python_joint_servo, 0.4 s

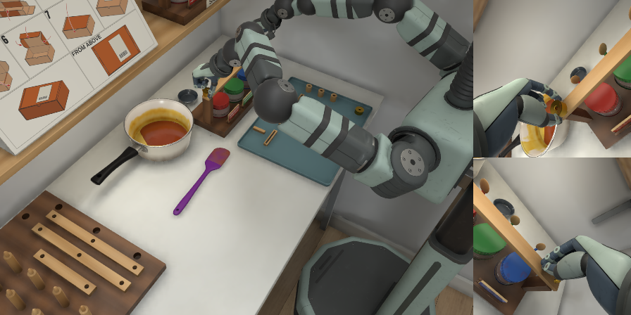R joints 127 -17 -1 60 -7 -28 12, 683 -37 147, 1 -1 -100, 98 18 1, 0, tips 13 37 104, 20 41 105, 6 40 104, -8 36 47. L joints 117 28 68 75 68 7 -32, 638 207 148, 0 1 -100, -98 -19 0, 8, tips 2 -25 105, 23 -52 106, 6 -37 59, -8 -35 52. Torso joints 696. Base. Camera -48 888 971, 42 -50 -76, -74 -67 3
right.servo_j([2.224, -0.305, -0.010, 1.052, -0.128, -0.488, 0.214])
right.gripper.move(0.000)
right.move_thumb(0.013, 0.037, 0.104)
right.move_index(0.020, 0.041, 0.105)
right.move_middle(0.006, 0.040, 0.104)
right.move_ring(-0.008, 0.036, 0.047)
left.servo_j([2.038, 0.482, 1.192, 1.314, 1.186, 0.116, -0.563])
left.gripper.move(0.008)
left.move_thumb(0.002, -0.025, 0.105)
left.move_index(0.023, -0.052, 0.106)
left.move_middle(0.006, -0.037, 0.059)
left.move_ring(-0.008, -0.035, 0.052)
torso.move(0.696)
base.move(0.000, 0.000, 0.000)

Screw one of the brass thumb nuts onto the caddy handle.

right.servo_j([2.214, -0.306, -0.012, 1.051, -0.127, -0.490, 0.212])
right.move_thumb(0.014, 0.049, 0.099)
right.move_index(0.018, 0.035, 0.103)
right.move_middle(0.005, 0.036, 0.102)
left.servo_j([2.037, 0.480, 1.191, 1.308, 1.184, 0.114, -0.567])
left.gripper.move(0.007)
left.move_thumb(-0.005, -0.025, 0.104)
left.move_index(0.028, -0.053, 0.105)
left.move_ring(-0.008, -0.035, 0.053)
